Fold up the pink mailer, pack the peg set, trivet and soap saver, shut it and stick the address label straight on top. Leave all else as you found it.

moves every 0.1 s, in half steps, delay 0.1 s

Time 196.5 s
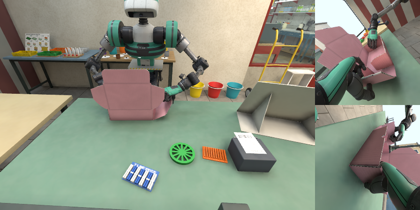C532 R433624436492579440600503491004t510542624i521560624m504561624r488562621l473564609e372585538 L508612440464593490590537522026t516482606i516425607m506456575r490460566l479461558e582580523

Lt501500500i500503500
L498506500502500498500i500505500l500500501
L500506500504500496500
L504504500504498496500i500505500
L504504502504498496500i500505500
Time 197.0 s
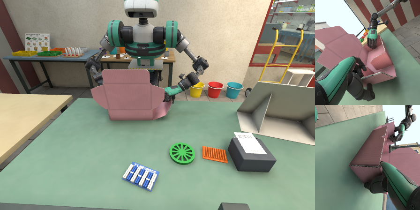C532 R433624436492579440600503491004t510542624i521560624m504561624r488562621l473564609e372586538 L508612440465593491591536523025t516483607i517429607m506456575r490460566l478461559e582580522

L506502501501500494500i500505500
L506502499501500494500i501505500
L508502499501500494500i501505500
L508502499503500494500i501505500
L508502499i500505500
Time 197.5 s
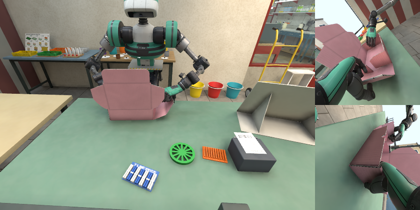C532 R433624436492579440600502491004t510542624i521560624m504561624r488562621l473564609e372586538 L510612440470595492592532524020t517482606i518437607m507456575r490460566l478461560e583578522

L508502499502500496500i500505500
L508502499501500494500t499500500i500505500
L508500499501500494500i501505500
L508500499501500494500i501505500
L508502499501500494500i500505500
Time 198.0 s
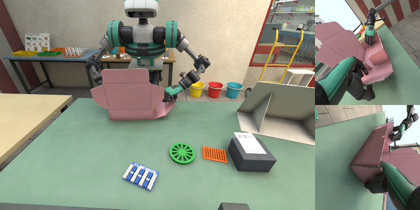C532 R433624436493579440600502491004t510542624i521560624m504561624r488562621l473564609e372585538 L512612441474596493593527524016t516482606i519444608m507456575r490460566l478461560e584577522

L506502499501500494500t500497500i500501499m500500499
L506500499501500494500t501492498i501504496m500500497r500500498l500500498
L506500499502500496500t501486497i502509493m500500497r500500497l501500497
L506498497502500496500t502485495i503511492m500500497r500500497
L500492498t501489497i501507496m500500497r500500497l501499497
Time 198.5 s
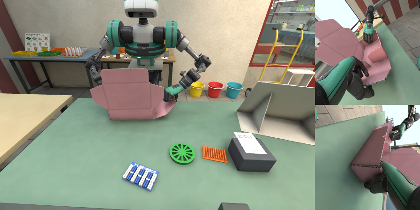C532 R433624436493579440600502491004t510542624i521560624m504561624r488562621l473564609e372585538 L514613442479598494594522524005t516474605i520452604m507456572r490460564l479461558e585575522

L492482497502500496500t502485494i502512494m500500497r500500497
L478470496503500492500i503514493m500500497r500500497l500500498
L463460495505498485500i503515490m500500497r500500497l500500498
L447456497506498477500m500500497l500500498
L437462496508498473500
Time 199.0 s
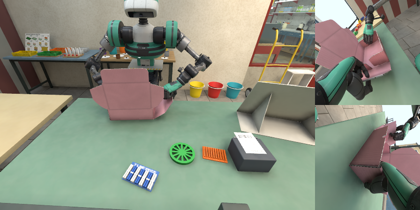C532 R433624436493579440600502491004t510542624i521560624m504561624r488562621l473564609e372585538 L511607442485599496596516524000t516468608i520453606m507456567r490459561l479460554e585574517

L431470496507498471500t503487489m500500497r499499497l500499498
L427478495509498469500
L425488495509498467500
L429496497509498469500m500499499r500500498l500499499
L447500497506498477500
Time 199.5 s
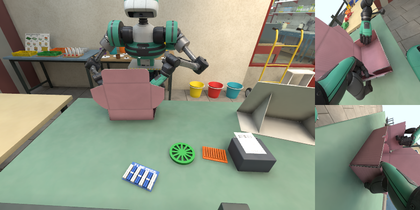C532 R433624436493579440600502491004t510542624i521560624m504561624r488562621l473564609e372586538 L496600442512599502596488524000t516468608i520453606m507456563r490457558l479459552e572574499

L468502497505498485500
L480504496
L486504495502496500500t503485487i503511491
hold
hold
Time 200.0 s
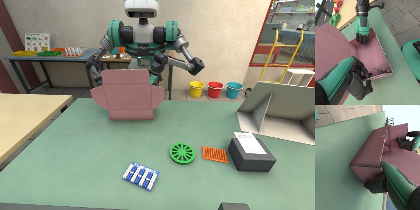C532 R433624436492579440600503491004t510542624i521560624m504561624r488562621l473564609e372585538 L490600442525597505594474523000t516470610i521456604m507455563r490456557l479458551e564573492

hold
hold
hold
hold
Lt503484486i503510492
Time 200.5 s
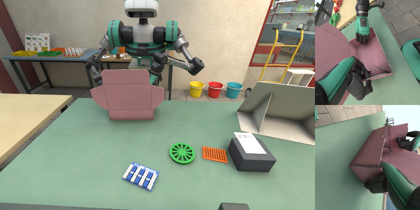C532 R433624436492579440600503491004t510542624i521560624m504561624r488562621l473564609e372585538 L490600442526597505594474523000t516470610i521456605m507455563r490456558l479458551e563573492

hold
hold
Lt503484487i502509493
R502522502 L495502494t501491494i501505497r500500499
R502524502 L506498495t500501500i500501500r500500501
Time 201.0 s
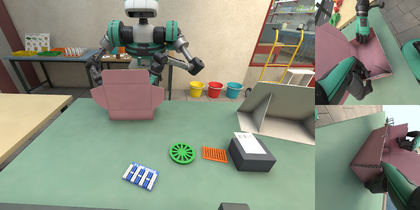C532 R433624436492579440600503491004t510542624i521560624m504561624r488562621l473564609e372585538 L490600442526597505594474523000t516470610i521456605m507455563r490456558l479458551e563573492

R502526502 L528480495i500499500r500501500
L552464495501500506500t501502499i500498500r500501500
L570458495499506514500t501502499
L574462497500512522500t500503499i499497501
L572472499500514526500t500506499i498486502m500501505r500500502l501502502
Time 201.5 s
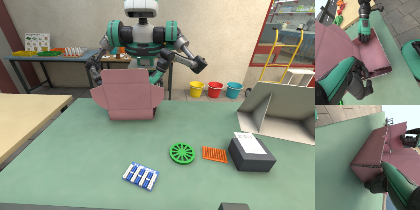C532 R433624436493579440600502491004t510542624i521560624m504561624r488562621l473564609e372586538 L499594442521598504595479522003t516472610i520454605m507455563r490456558l478458551e571570495

L564480498499516528500t500509497i497479502m500501506r500503504l501502505
L562484498499516530500t499512500i497477501m500501504r500502504l501502505
L562484496499518530500t498514509i497480503m499500506l500501502
L562484496497518528500t499508508i498487503m499500506r500500502l500500502
L556488497496516526500t498503503i499493502r500500502l500501502
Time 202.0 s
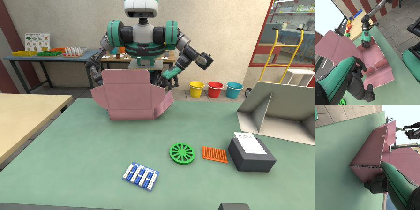C532 R433624436492579440600502491004t510542624i521560624m504561624r488562621l473564609e372586538 L515588442495600501600504508030t515487611i516427608m507457569r490458562l479461556e583568507

L536494497500510516500t499498497l500501502e516492519
L514498497t501497495r500500502l500500502
L502500496502500500500t501497495r500501501
Lr500501501
Ll500500501
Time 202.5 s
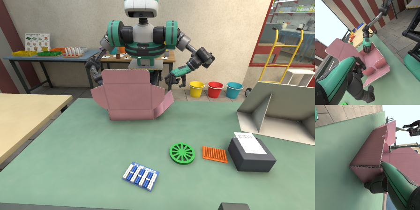C532 R433624436492579440600502491004t510542624i521560624m504561624r488562621l473564609e372586538 L523585442483599500599517501034t515487611i515420610m506457574r490459565l479461559e587566511

Lt501502503i500497505m500500504r500501501
Lt502508510i501489512m499497521r500503512l501502505
Lt500516513i503480513m498475542r498489540l501499526
Lt498521509i504483508m499451543r496453553l497476546
Lt500515504i505488501m499444526r497436539l491441537
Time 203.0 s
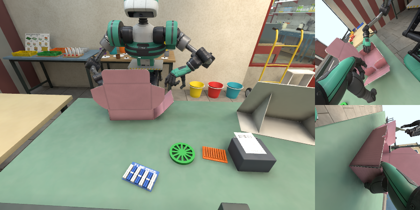C532 R433624436492579440600502491004t510542624i521560624m504561624r488562621l473564609e372586538 L523586442483599500599517501062t516500622i517401624m505443610r489457596l480463578e587567511

Lt501508500m500468509r499448513l492439514
Lt500503499m500483500r501479500l497465497
Lm500493499r501491498l501488495
Lt499501500l501494497
Ll500496498
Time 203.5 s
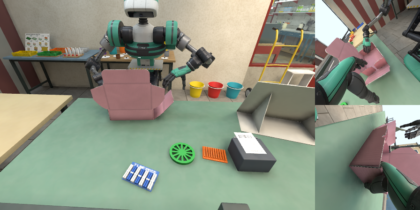C532 R433624436492579440600502491004t510542624i521560624m504561624r488562621l473564609e372586538 L523586442483599500599517501096t515512623i521395624m504395625r488395622l472399604e587567511

hold
L504504498t500492502i500503501m500503500r500503500l500502501
L528516501500500504500t500488501i500508501m500509500r500509500l500506503
L555532505501498508500t500489501i500512501m500512500r500512500l500508504
L571540505501498510500t500489500m500512500r500512500
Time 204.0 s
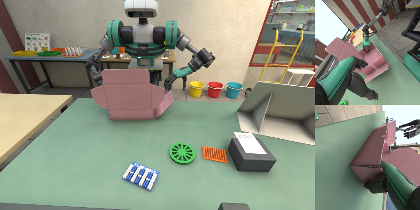C532 R433624436493579440600502491004t510542624i521560624m504561624r488562621l473564609e372586538 L526587443481598500598519501086t515503625i521402627m504400625r488400621l472400605e587566513

L569544506499498510500t500489500i500505498m500512500r500512500l500505502
L549558503500500516500t500489500i500506499m500512500r500512500l501508503
L520572500502500522500t500496500i500510500m500505500r500505500l501512502
L488576497501500528500t500497500i500505500m500505500r500505500
L463566495501500530500t500497500i500504500l500505500
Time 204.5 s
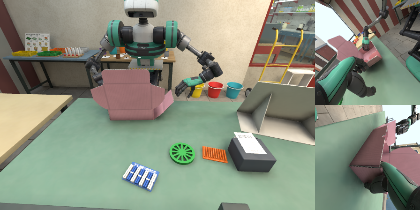C532 R433624436492579440600502491004t510542624i521560624m504561624r488562621l473564609e372586538 L537602444467594499594533502058t515490625i521416626m504416625r488416621l473415609e590569522

L442546498499500530500t500498500i500501500m500501500
L425528497499500528500t501488499i500507500m500503500
L419518498501500528500t500499500i500501500m500501500
L417516498501500528500t500490498i500506499m500504499
L417516498501500528500t499505500i500499500m500499500
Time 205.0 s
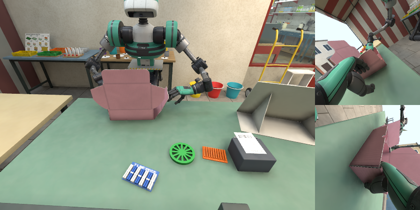C532 R433624436492579440600502491004t510542624i521560624m504561624r488562621l473564609e372586538 L520610444443582499582557502047t515483624i521421626m504420625r488419621l473417609e580581523

L419512498500500524500
L421492497499500506500e477514492
L427474497499500488500e499494486
L449480497500500482500
L474500496501500486500
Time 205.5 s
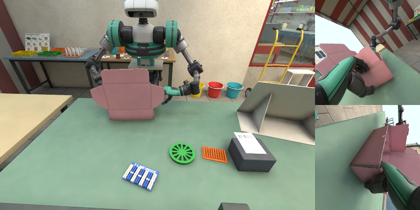C532 R433624436493579440600502491004t510542624i521560624m504561624r488562621l473564609e372585538 L501607444438578498578562502047t514486624i521424625m504423624r488419621l473417609e573587521

L484518498501500490500i500494500m499494501
L486522497i500492501m499492502
L486524497501500494500i500490501m499490502
L486530497501500492500i500489501m499489503r499498501
L484534498501500488500i500488501m499489503
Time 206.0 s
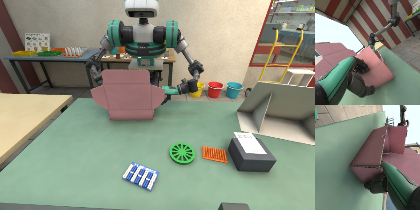C532 R433624436492579440600503491004t510541624i521559624m504561624r488562621l473564609e372585538 L500609444442581498581558502046t514487624i521426625m505424624r488420621l473417609e573586520

L478534498502500484500i500487501m498489503
L466528499505500471500i500487501m499489503
L454522500506500461500i500487500m499489503
L452524499506500461500i501485500m499488503
Rr500498499 L454530500505500465500i501482501m499485504r499500501
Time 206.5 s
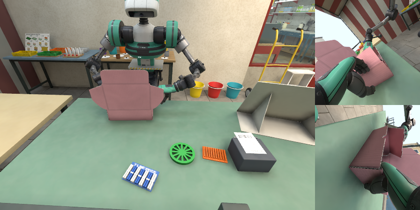C532 R432624436492579440600503491004t509539625i521557623m504559623r488560621l473564609e372585538 L498608443455589497589545502044t514487624i521428624m504426623r488420621l473417609e575584517

L458534500505500467500i501477502m499481504
R495506492502500500500 L495504492502500500500t501498500i500476503m498480505r499498501l500502500
Rr500499500 Li500472503m498477506r499496501
Li500473501m499479504
Rm500498499 Lt500499500
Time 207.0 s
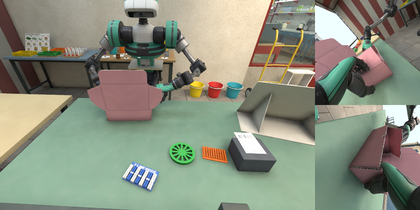C532 R429624435492580440599503490004t509539625i521557623m504559623r488560621l473564609e371585538 L497607442460592497592540502049t515485624i521422626m503420626r487421622l473419609e575582514

Lm499487502
Li500496499m500491501r500501499
Rr500498499 Li500513500m500491501
Li500517500m500491501
Li500517500m500492502
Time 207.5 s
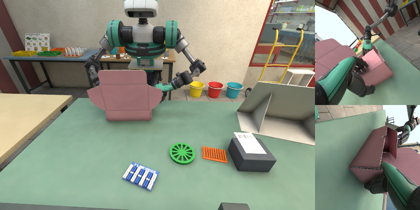C532 R429624435492579440599503490004t509539625i521557623m504559623r488560621l473564609e371585538 L496606442460592497592540502054t515485624i521410625m503419626r487422621l473419609e575582514

Li500512500m501492502
Li500509500
Rt508528488 Li500506499m501493501
Li500501500m501493502
hold
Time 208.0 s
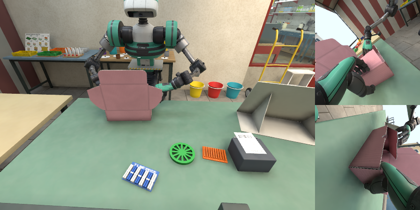C532 R430624435492579440599503490004t509539625i521557623m504559623r488560621l473564609e371585538 L496606442460592497592540503047t515484624i521425625m504420625r487422621l473419609e575582514

Lm501493502
L498514502502502502500t500502500i500496500m500491502r500497500l500498500
R510510503 L496518502501502514500m500490502
R510514503 L494520501502502522500t500502500i500495500
R510516503 L490522501504502526500i500494500
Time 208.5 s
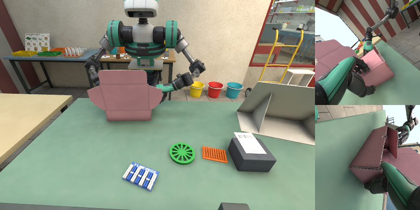C532 R430624435492579440599503490004t509539625i521557623m504559623r488560621l473564609e371585538 L496607442454589496589546502048t515486624i521424625m504421625r487420621l473417609e575583515

R510520503r500499500 L488522501504502520500
R510526503 L486526501503502510500i500493501m500489502
R510528503 L488528501i500495500m500487502
R510528503 L490530501502502496500i500500501
L490530501503502492500i500502500m500489503
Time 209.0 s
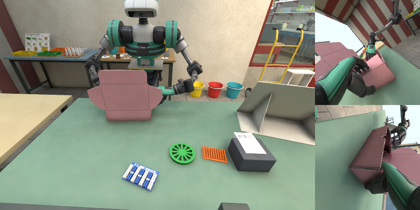C532 R430624435492579439599502490004t509539625i521557623m504559623r488560621l473564609e371585538 L494609442443582498582557502056t515486624i521417625m504413626r487419621l473417609e571587517

L496524496503500488500i500504500m500503500
L492522497502500482500i500505500m500509499
L482518498503500470500i500506500m500510498r501502501
L476518496504500461500i500507500m500511498
L478522498505500463500i500507500m500510500
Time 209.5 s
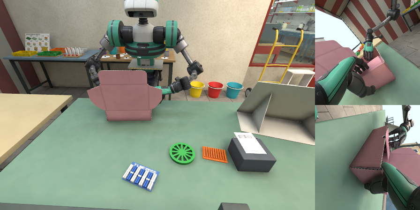C532 R430624435492579439599502490004t509539624i521557623m504559623r488560621l473564609e371585538 L491609442453588498588547502056t515487624i521417625m504414624r488419622l473417609e571586515

L482524498503500468500i500507500m500509501
L486530497503500470500r500499500
L484536498505500465500m500504502
L480546498506498457500i499501501m500501503
L480556498506498453500i499498502m499498503
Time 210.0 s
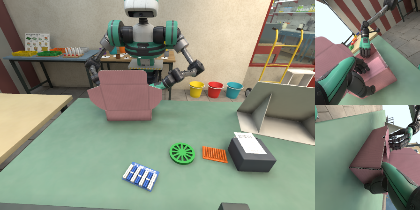C532 R430624435492579439599503490004t509539624i521557623m504559623r488560621l473564609e372585538 L487607442473596498596527502045t515487624i521426623m504427623r488419622l473417609e570582508

L488572497506500455500i499494503m499493504
R499506492502500500500 L501506490502500502500t500497500i499492504m499491505r500503500l500503500
L507506489501500508500i500486506m500489506
Lt500498500i500486504m500491504l500502500
Li500497500m500495501
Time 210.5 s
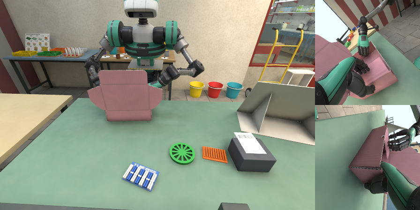C532 R430624434492580440599502490004t509540624i521558623m504560624r488561621l473564609e371585538 L484607441482598499598518502047t515484624i521422627m504422627r488421622l473420609e568581504

Li500502498
hold
Lm501500499
Lm501501499
Lm500502499
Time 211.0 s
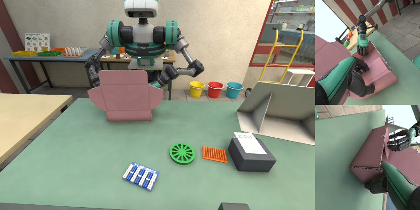C532 R430624434492579440599502490004t509541624i521559623m504561624r488562621l473564609e371585538 L485607441483599498599517503048t515484624i521423625m504418627r488422622l473420609e568580503

Lm500503499
Lm500503499
Rt507525489i499491497m500496498r500496499 Lm500503499
Lm500503499
Lm500503499
R500510500 L502502502501500506500t500497500i500501500m500501500r499504500l500504500
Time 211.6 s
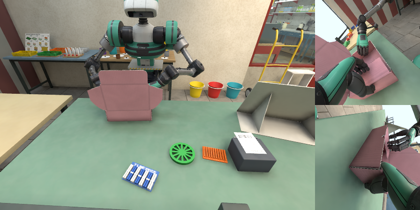C532 R430624434492579440599502490004t509541624i521559623m504561623r487562621l473564609e371585538 L485607441483599498599517503048t515485624i521423625m504421625r488422622l473420609e568580503

R500514500 L504498502501498514500t500492499i500503500m500502500r499505500l500505500
R500518500 L506498501502498518500t501489499i500505500
R500520500 L506496501500498520500t501492499i500503500
R500524500 L506498499500500520500i500503500m500503500r500503500l500502500
R500528500 L506498499502500518500t500497500l500503500
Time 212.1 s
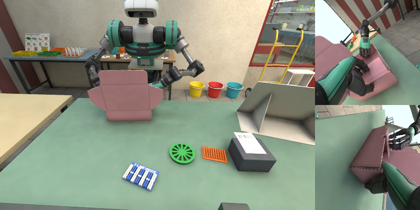C532 R430624434492579440599502490004t509541624i520559623m504561623r487562621l473564609e371585538 L486606441472596498596528504040t515479624i521425625m504423625r487426622l473425609e570582507

Rt509527488i500493498m500497499r500497499 L506498499502500518500t500499500i500502500r500503500
L506500499500498518500m500501500l500502500
L504502498501498512500r500502500l500502500
hold
Lr500498500
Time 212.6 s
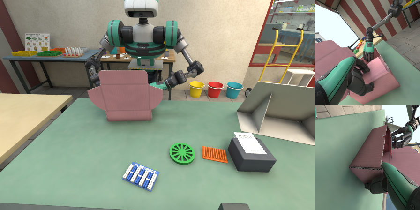C532 R430624434492579440599502490004t509540624i520558623m504561623r487561621l473564609e372585538 L487605442458591498590542505037t515478624i521427625m504425625r487430622l472428609e571584512

Lr500501500
L498502496500500500500t500501500
hold
L500502496500500498500i500499500r500499500
L502504496501500492500t500503500i500497500m500498500r500495500l500495500
L502508496501500486500t500506500i500494500m500496500r500490500l500490500
L500514496502500480500t500507500i500493500m500495500r500490500l500489500
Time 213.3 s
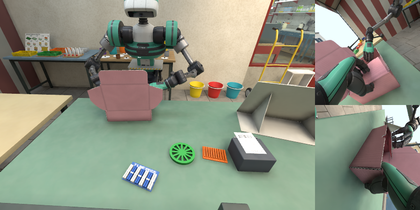C532 R430624434492579440599502490004t509541624i520558623m504561623r487561621l473564609e372585538 L487605442459591498591541505039t515480624i521426625m504424625r487430622l472428609e571584511

L498518496502500476500
L496518496502500478500m500497500
L494520497502500480500m500498501
L494522497502500480500m500498501
L495518494500500482500
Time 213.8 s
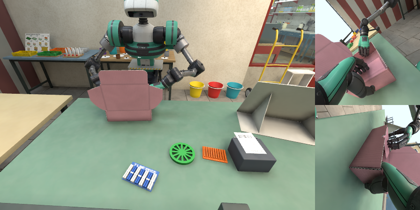C532 R430624434492579440599502490004t509541624i520558623m504561623r487561621l473564609e372585538 L487608442476597499597524505052t514486624i521419625m504419625r487420622l472417609e570582507

hold
hold
Lm500501500
hold
L498508496502500496500m500502500
L496516496501500486500
